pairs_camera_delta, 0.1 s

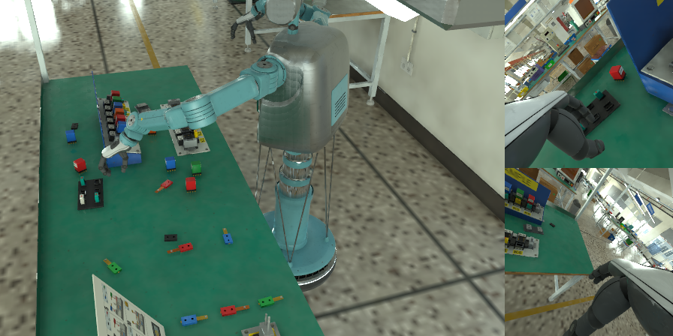R -41 -605 2378, -3 81 59, -89 -29 36, 96, tips 15 -11 123, 21 104 124, 4 105 125. L -497 8 1854, -2 81 59, 96 -14 23, 36, tips 15 -21 124, 22 -72 125, 4 -72 125. Base. Camera 1993, 3 -81 -59

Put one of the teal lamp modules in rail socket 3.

R: position x=+0 y=+0 z=+0 thumb thumb_x=-1 thumb_y=-1 thumb_z=+0 middle middle_x=+0 middle_y=+1 middle_z=+0 | L: position x=-36 y=+27 z=-38 rotation rx=-0.3 ry=+0.3 rz=+0.3 thumb thumb_x=+0 thumb_y=+0 thumb_z=+0 index index_x=+0 index_y=+0 index_z=+0 middle middle_x=+0 middle_y=+0 middle_z=+0 | base forward=+0 left=+0 turn_left=+0.0
